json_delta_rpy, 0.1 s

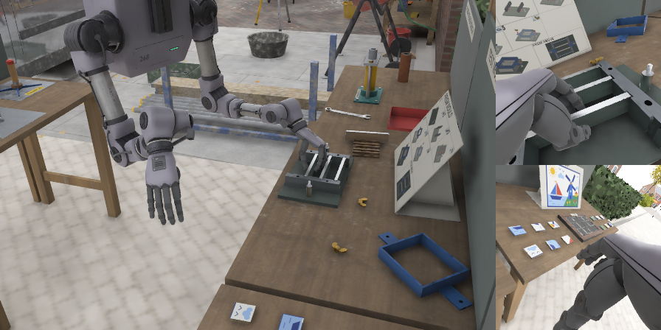R 499 -330 212, 14 2 -99, 73 -68 9, 96, tips 15 -12 123, 26 105 124, 5 106 125, -16 106 122, -40 102 103. L 489 284 42, 18 -34 -92, -94 -35 -6, 19, tips 15 -30 124, 22 -64 125, 5 -64 124, -12 -63 121, -32 -64 109. Base. Camera 1292 -936 890, -58 64 -50, 75 66 -3

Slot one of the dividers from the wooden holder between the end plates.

{"left": {"position": {"x": 0.2, "y": 0.3, "z": 5.3}, "grip": 0.22, "thumb": {"thumb_x": 0.0, "thumb_y": -0.4, "thumb_z": 1.0}}}
